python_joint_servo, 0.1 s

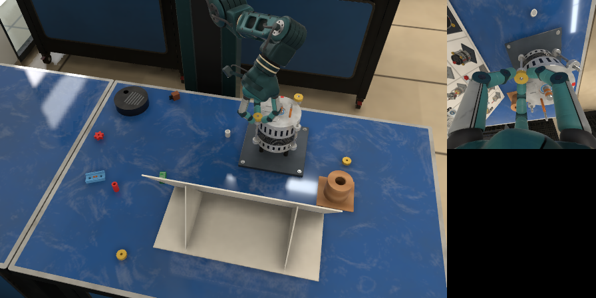R joints -46 32 80 -42 -107 -104, 454 289 176, 0 0 -100, -72 69 0, 21, tips 0 -20 152, 17 10 152, -15 9 152. Torso joints 776. Base. Camera 1214 387 981, -61 -16 -78, -24 97 -1
arm.servo_j([-0.807, 0.559, 1.403, -0.735, -1.865, -1.823])
arm.gripper.move(0.021)
arm.move_thumb(0.000, -0.020, 0.152)
arm.move_index(0.017, 0.010, 0.152)
arm.move_middle(-0.015, 0.009, 0.152)
torso.move(0.776)
base.move(0.000, 0.000, 0.000)

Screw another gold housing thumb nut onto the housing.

arm.servo_j([-0.807, 0.580, 1.368, -0.745, -1.905, -1.769])
arm.move_thumb(0.000, -0.021, 0.152)
arm.move_index(0.018, 0.010, 0.152)
arm.move_middle(-0.016, 0.009, 0.152)
